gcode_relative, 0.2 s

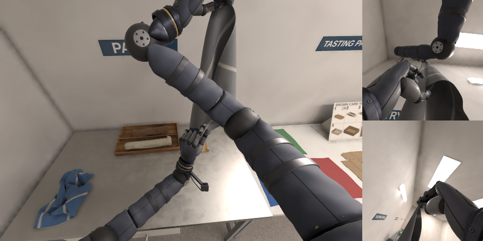R 570 -149 1651, 36 -92 -18, 6 -17 98, 0, tips 13 48 122, 23 51 126, 4 49 125, -13 47 122, -27 49 109. L 493 -132 1298, 62 -63 47, 33 -34 -88, 24, tips 15 -19 125, 16 -74 125, 6 -44 75, -10 -40 66, -21 -39 60. Base. Head -6 40. Camera 135 -8 1650, 76 -7 -64, -10 -100 0

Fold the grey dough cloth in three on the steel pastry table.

T2 G91 G1 X4.5 Y-1.4 Z2.5 A0.0 B0.0 C-0.4 S24.8
